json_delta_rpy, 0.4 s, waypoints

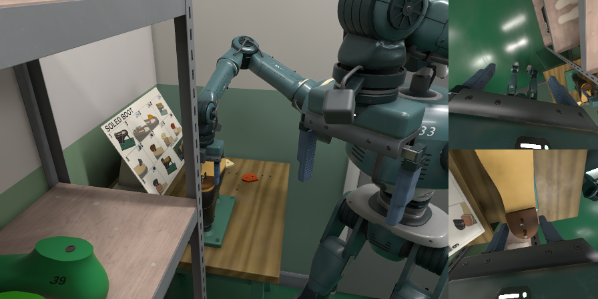R 368 -393 209, 0 0 -100, -60 80 0, 64. L 531 115 498, 0 0 -100, 0 -100 0, 110. Base. Camera 867 277 730, -58 -68 -45, -75 66 -1

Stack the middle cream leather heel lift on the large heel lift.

{"right": {"position": {"x": 0.1, "y": 0.0, "z": 12.9}, "rotation": {"roll": 0.0, "pitch": -0.1, "yaw": 0.0}, "grip": 0.65}, "left": {"position": {"x": 0.0, "y": 0.1, "z": 0.2}}, "base": {"forward": 0.1, "left": 0.1, "turn_left": 0.0}}
